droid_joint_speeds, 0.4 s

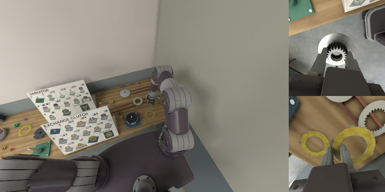R joints 10 44 42 77 1 17 -64, 441 -252 932, 0 0 -100, 80 -60 0, 21. L joints 70 37 31 83 1 28 -98, 208 578 1018, 1 0 -100, -46 -89 0, 45. Torso joints 890. Base. Camera 10 -22 1755, 54 -20 -82, -34 -94 0

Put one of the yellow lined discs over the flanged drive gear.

[0.00, 0.00, 0.00, 0.00, 0.00, 0.00, 0.00, 0.90, -0.10, -0.63, -0.10, 0.39, -0.01, 0.33, 0.14, 0.65, 0.000, 0.000, 0.000, 0.000]
